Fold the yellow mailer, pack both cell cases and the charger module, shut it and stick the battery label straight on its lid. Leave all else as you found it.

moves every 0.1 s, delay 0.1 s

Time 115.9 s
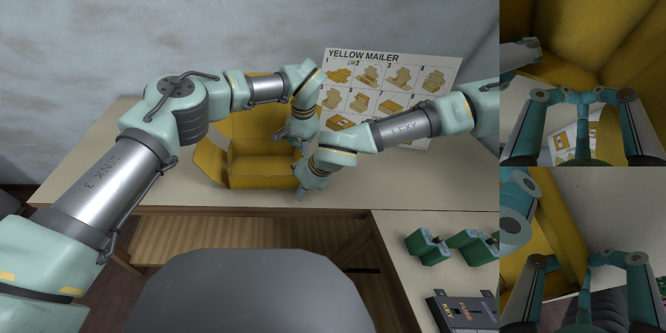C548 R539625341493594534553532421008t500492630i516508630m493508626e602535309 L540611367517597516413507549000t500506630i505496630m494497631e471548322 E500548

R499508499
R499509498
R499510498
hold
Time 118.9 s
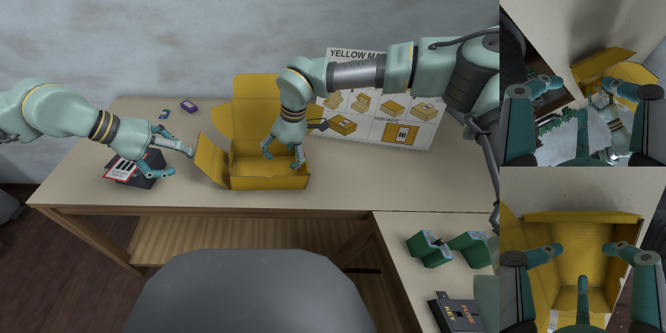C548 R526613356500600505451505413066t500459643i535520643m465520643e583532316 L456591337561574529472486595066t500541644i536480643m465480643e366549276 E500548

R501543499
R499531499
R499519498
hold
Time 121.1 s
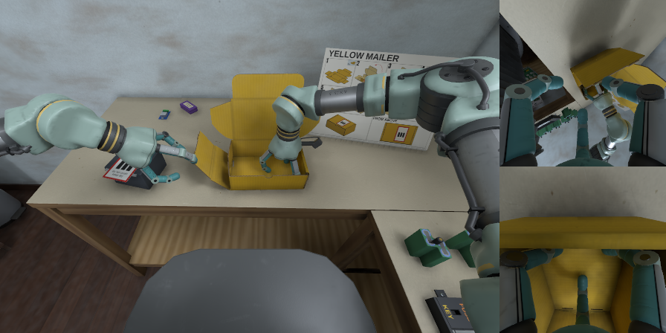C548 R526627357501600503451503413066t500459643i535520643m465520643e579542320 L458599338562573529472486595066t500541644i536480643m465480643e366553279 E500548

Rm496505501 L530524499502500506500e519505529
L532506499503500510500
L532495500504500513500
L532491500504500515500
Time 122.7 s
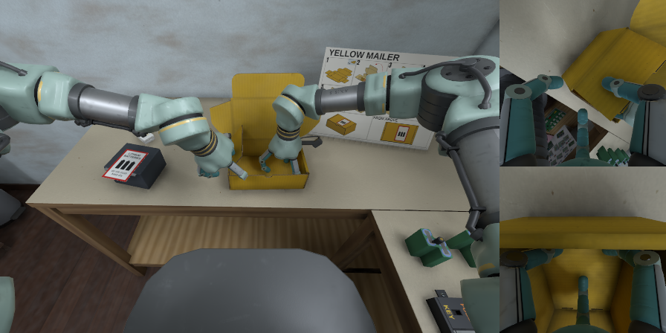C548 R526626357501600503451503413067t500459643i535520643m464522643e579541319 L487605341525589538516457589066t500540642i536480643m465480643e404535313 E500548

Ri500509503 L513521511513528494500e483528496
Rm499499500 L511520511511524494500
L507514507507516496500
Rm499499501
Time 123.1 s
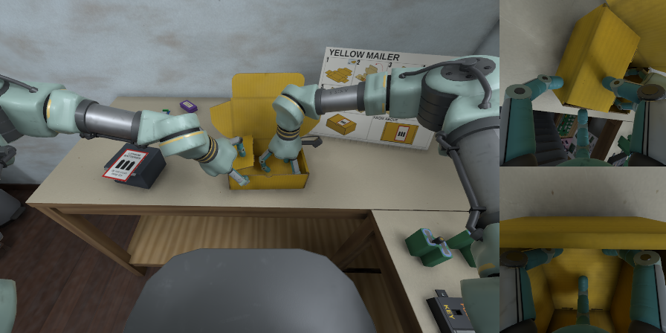C548 R526626357501600503451503413067t500459643i536520643m464522643e580541319 L491610345540582541540444573066t500541643i536480643m465479643e401542313 E500548

hold
Rm499498501
Rm500498501
L501501501498498500500t500497500i495503499m505503499
Ri499510504 L503503503489492502500t500494499i492505498m508505498
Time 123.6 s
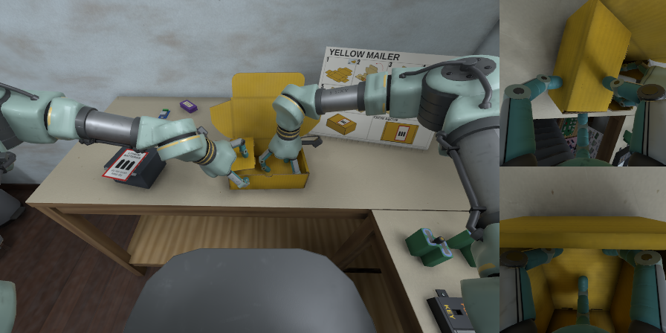C548 R526626357501600503451503413067t500459643i536520642m464522643e580541319 L492611345544580540544442568067t500541643i537479643m464479643e400544312 E500548

Rm500498501 L505505504478484506500
Rm500497501 L505509503475486511500
L505513502478494515500i492501499m504503499
L503515501483501516500i490499500m503505500
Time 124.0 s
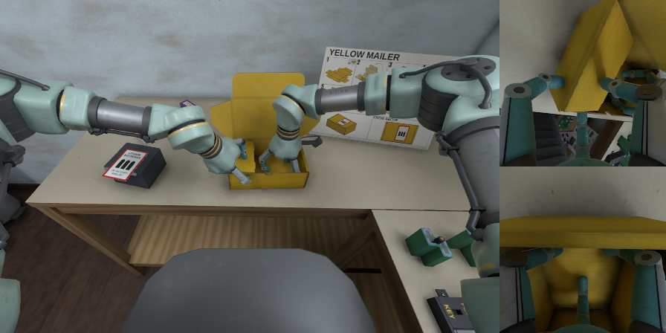C548 R526626357501600503452503413067t500459643i536520642m464521643e580541320 L492613346535588531538457582061t500537642i536483642m468480642e406541315 E500548

Ri499511504 L502515500486504516500t500498499i492501499m505504499
L501513499488504515500t500497499i492503499m506505499
L500511498491504514500i492504498m507505498
Rm501496501 L498509497493503512500t500496499i491505498m507505498
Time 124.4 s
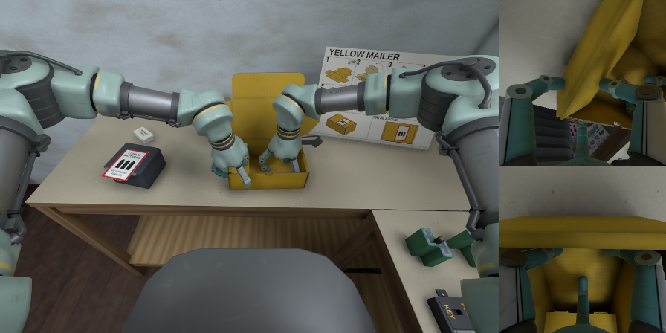C548 R526626357501600503452503413067t500459643i536520642m464521643e579541319 L492618346519597514546479586057t500536642i533481642m469481642e417538319 E500548

Ri499511505 L497507497496503510500i491505498m507505498
Ri499512505 L496507497497503507500t500496499i491504498m507504498
L496507497498503505500t500494497i490504496m508505496
R501515498 L496506497498502504500t500494497i490504496
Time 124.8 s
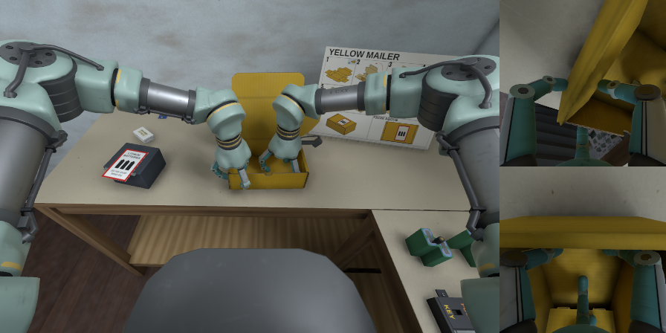C548 R525626357500600503452503413067t500459643i536520643m464521643e579541319 L491620345508599508552489585049t500533641i529485641m473484641e424536320 E500548

L496506497498502503500t500494496i490504495m508505495
Ri500512504 L496504497498502503500m508505496
Rm502497500 L496503496t500496498i491503496m508505496
Rm502498500 L496502496499501502500t500497498i492503496m508504496
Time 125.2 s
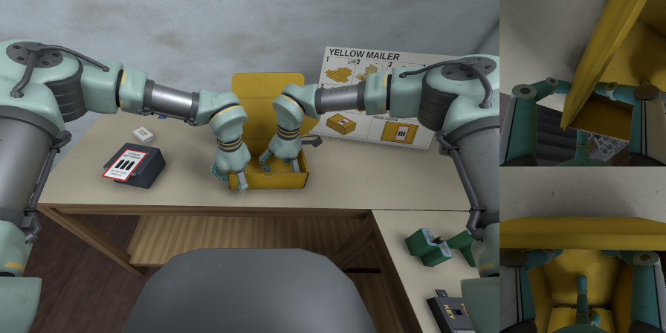C548 R526626357501600503452503413066t500459643i535520643m464520644e579541319 L489622344504600506555493583038t500528638i524488638m477487638e425536321 E500548

L496502497499501502500t500491493i486507487m513507487
Ri501512504 L496502497498501503500t500488489i486507487m513507487
Rm502499500 L496502497499501502500t500488490
L497504498508500500500i487505491m510507492
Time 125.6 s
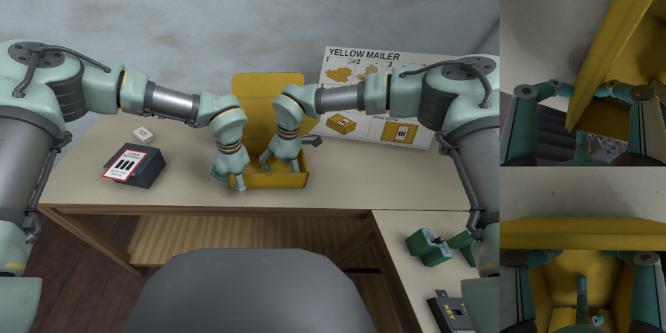C548 R526626357501600503451503413066t500459643i535521643m464519643e579541319 L488623342502600504557495582028t500524633i520491633m482489632e425536321 E500548

L498506497518498496500t500492496i486504491
Rm502500500 L498508497523497494500i486504491m510507493
Ri502511504 L499509497523497493500t500492496i485504491m510507494
L501509498516498495500t500492495
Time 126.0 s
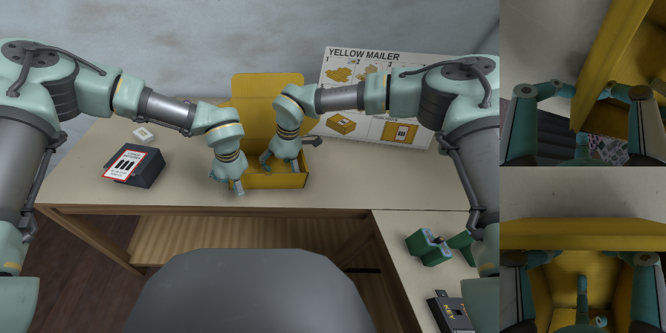C548 R526626357501600503451503413066t500459643i535521643m464519643e579541319 L488625342504598519556482581024t500521631i519492630m484490629e423536320 E500548

Rm502501500 L501509499t500492495i485504492m509507496
Rm501501500 L501505500t500492495i485504492
L501502501t500492495i484505490
Ri502511504m500501500 L501499502i484506490e501496500
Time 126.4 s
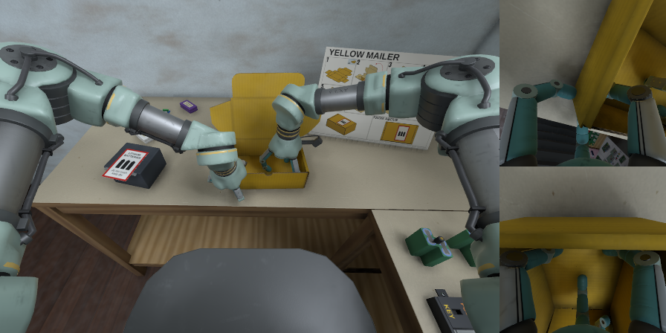C548 R526626358501600503451504413065t500459643i535521643m466519643e579541320 L488626342508594533554468578019t500519629i518492629m488492626e422537320 E500548

Ri503511504 L501497502t500492495i484507489m507505497
Rm500502501 L501496502t500492495i483508488
Ri503511504 Lt500491494i483509487m508506496
Rm499502501 Li482509486
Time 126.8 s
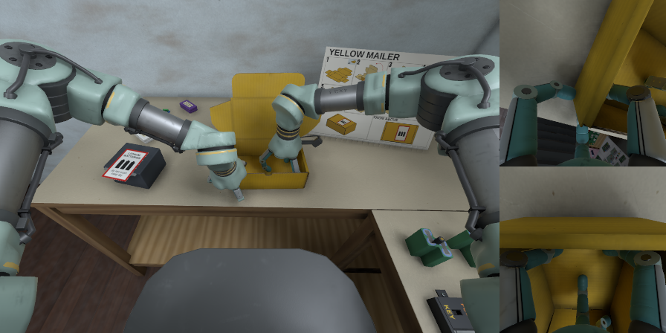C548 R526626357501600503451503413065t500459643i535521643m466520643e579541319 L488626341508594532554469578018t500517629i518491630m488492627e422536320 E500548

hold
Rm498502501 Li482510485
hold
L502497503499499500500t500496497i489506493m505503498
Rm497502501 L504496505495498501500t500499500i499501500m501500500
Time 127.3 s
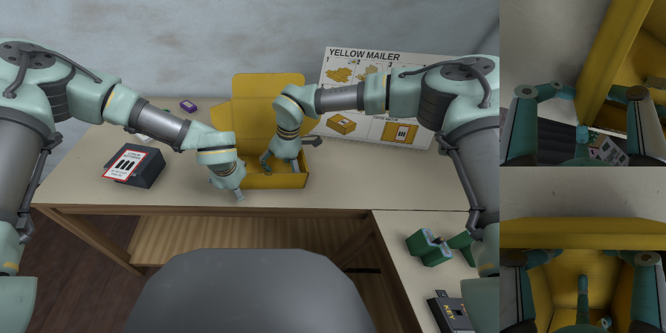C548 R526626357501600503451503413065t500459643i536521643m466520643e579541319 L488626341508594532554469578018t500516629i517491630m488492627e422536320 E500548

Ri503510504m497503501 L505496506491497503500t500502500i501499500m499499500
L506495508488496504500t500503500i502499500m497499500
Rm497503501 L507496508487496504500t500505500i503499499m496500499
Rm496503501 L507495508487496504500t500510503i506498500m492499501
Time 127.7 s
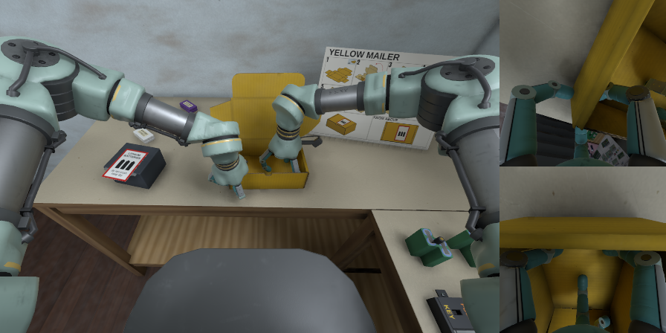C548 R526626357501600503451504413065t500459643i535521643m466520643e579541319 L488625342504597524553477582022t500518629i520488632m487489628e424535320 E500548

L507496507487496504500t500513503i508497501m488497502
L507496507487496504500t500514503i508497501m487497503
Rm496504501 L506498505489497503500t500511502i506497502m488497503
Ri504510505 L504503503t500505501i502499500m493498503
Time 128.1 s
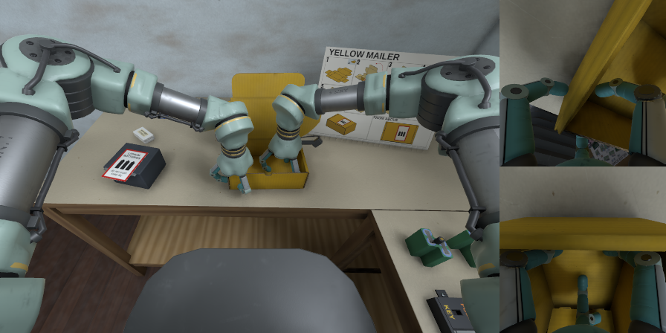C548 R526626357501600503451503413065t500459643i535521643m466520643e579541319 L490624344500599512550490586041t500528632i527484633m478486630e430535321 E500548

Rm496504501 L501507501t500498501i495503498m502501500
Ri505509505 L500510500t500493500i490505497m508504498
Rm496503501 L500509500499500500500t500491499i488507496m512506496
L501506500m509505497
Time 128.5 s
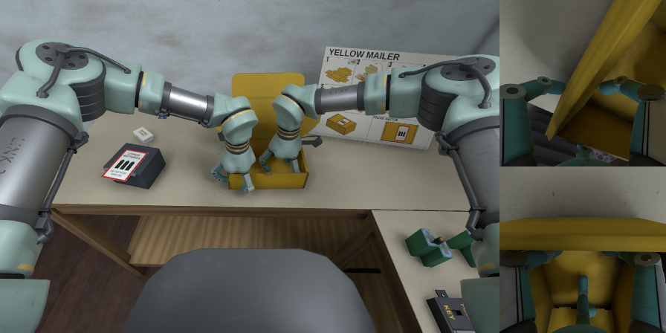C548 R526626357501600503451503413066t500459643i535521643m465521643e579541319 L491626344497600504549498587050t500534634i530483632m473485632e432537322 E500548

hold
hold
Ri505510505 Lt500499499i492504498m505504498
Lt500501500i493502499m503503499
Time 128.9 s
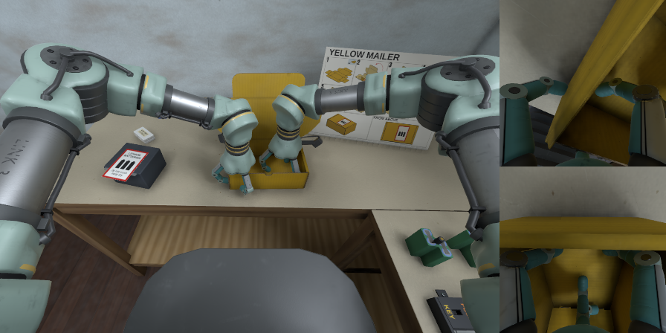C548 R526626357501600503451503413067t500459643i535521643m464521643e579541319 L491627344497600503549499587043t500528633i528485632m476485631e433538323 E500548

hold
Ri506510505 L501502501501501500500t500494498i486507495m511507495
Rm497502502 L501502501501502500500t500487494i478512488m518512488
L500501500500503500500t500485492i475513485m521513485
Rm497501502 L500500500500503500500
L501498501501503500500t500491494i478510488m518512487
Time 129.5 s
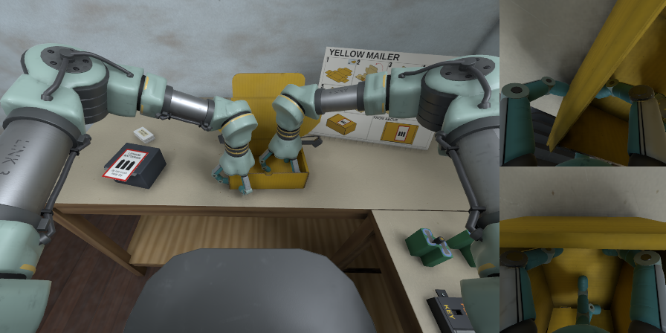C548 R526626357501600503451503413067t500459643i536520643m464521643e579541319 L490628344496600503550499586035t500523632i526488630m478486630e433538323 E500548

L501497501501503500500
L501497500501503499500i479507490m515511489
Rm496502501 L501497500501503499500
L501497500
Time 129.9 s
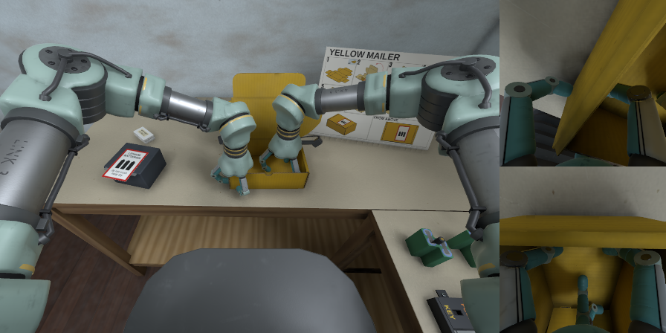C548 R526626357501600503451503413066t500459643i536520643m465521643e579541319 L489628343496600502554500584030t500520631i525492629m481488629e432538322 E500548

L501497499501502500500m515509490
Ri505511504 L500497499501502500500t500493493m514508490
L500496499501502500500i481504491
L500496499i482504491m511507491
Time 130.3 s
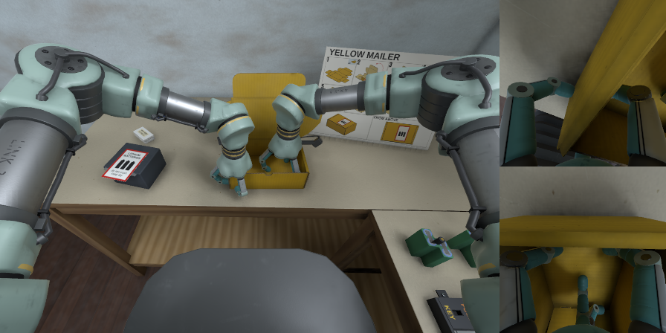C548 R526626357501600503451503413066t500459643i536520643m465521643e580541319 L489628342496600503556500583026t500520631i523493628m484490628e431538322 E500548

Ri505511505 L500495499501501499500m510507493
L501495499501501499500i485504492
Rm496501501 L501495500i486505492
L501495500t500492493m508506494
